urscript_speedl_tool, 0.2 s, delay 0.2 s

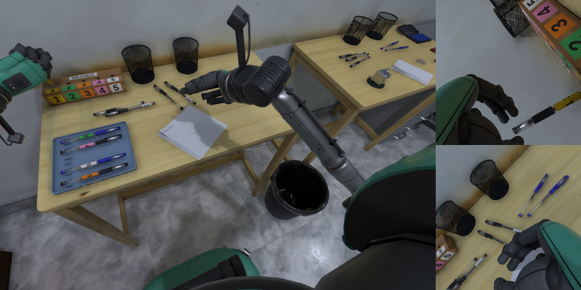R -46 323 376, -87 47 11, 34 43 84, 16, tips 15 31 125, 24 63 126, 6 62 126, -10 40 66, -22 39 59. L -456 326 462, -48 1 88, -88 4 -48, 24, tips 15 -27 125, 24 -66 125, 6 -66 125, -10 -41 65, -21 -39 59. Base. Head -24 46. Camera 1228, 6 83 56, 100 -8 0

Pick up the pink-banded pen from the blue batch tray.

speedl(in_tool([0.000, 0.000, 0.000, 0.00, 0.00, 0.00]), a=5) # right
rq_move(212) # right
set_thumb([0.000, 0.000, 0.000]) # right
set_index([0.000, 0.000, 0.000]) # right
set_middle([0.000, 0.000, 0.000]) # right
set_ring([0.000, 0.000, 0.000]) # right
set_little([0.000, 0.000, 0.000]) # right
speedl(in_tool([-0.038, 0.054, -0.077, -0.37, 0.45, -1.00]), a=5) # left
rq_move(192) # left
set_thumb([0.000, 0.000, 0.000]) # left
set_index([0.000, 0.000, 0.000]) # left
set_middle([0.000, 0.000, 0.000]) # left
set_ring([0.000, 0.000, 0.000]) # left
set_little([0.000, 0.000, 0.000]) # left
set_base([0.000, 0.000, 0.00])
set_head([0.00, 0.00])
